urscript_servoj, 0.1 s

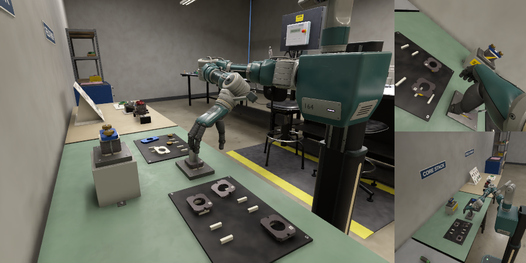R joints 99 60 -105 140 44 -75 89, 445 -118 119, 10 4 -99, 99 2 10, 80, tips 15 -1 125, 21 94 125, 4 94 126, -13 95 122, -27 93 107. Torso joints 692. Base. Camera 781 460 390, -43 -85 -31, -89 46 -3
servoj([1.7203, 1.0450, -1.8340, 2.4490, 0.7594, -1.3029, 1.5480])
rq_move(43)
set_thumb([0.015, -0.001, 0.125])
set_index([0.021, 0.094, 0.125])
set_middle([0.004, 0.094, 0.126])
set_ring([-0.013, 0.095, 0.122])
set_little([-0.027, 0.093, 0.107])
set_torso([0.692])
set_base([0.000, 0.000, 0.0000])

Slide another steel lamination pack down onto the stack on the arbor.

servoj([1.6087, 0.8634, -1.8482, 2.4445, 0.5848, -1.4000, 1.7138])
rq_move(42)
set_middle([0.004, 0.093, 0.126])
set_little([-0.027, 0.093, 0.108])
set_base([0.000, 0.000, -0.0003])
